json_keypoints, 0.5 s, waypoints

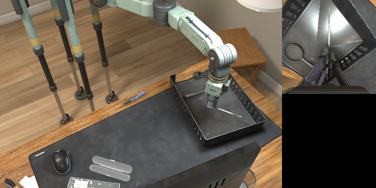R 798 -414 88, 0 0 -100, -20 -98 0, 1. Camera 736 -1153 972, -19 62 -76, 97 25 -3
{"arm": {"points": [798.0, -413.4, 208.3, 800.6, -403.1, 88.3, 796.3, -424.0, 88.3]}}

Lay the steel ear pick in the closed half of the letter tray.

{"arm": {"points": [800.2, -413.9, 161.1, 802.6, -404.3, 41.1, 798.6, -423.9, 41.2]}}
